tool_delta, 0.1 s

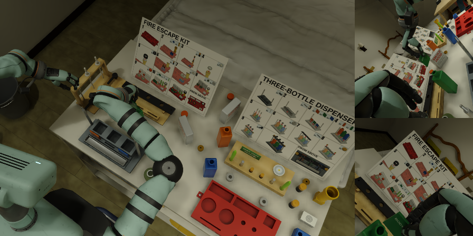R -174 957 561, 1 100 3, 53 -3 85, 0, tips 13 33 105, 17 45 106, 4 45 106. L -397 927 599, 20 98 3, -97 21 -12, 14, tips 12 -26 105, 18 -53 106, 3 -53 105. Base. Camera 1192, 0 89 45, 100 0 0

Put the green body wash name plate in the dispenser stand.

R516446524500500499501t501512496i500492497m500495497 L500500500500500500501i500500500m500500500 B500500500
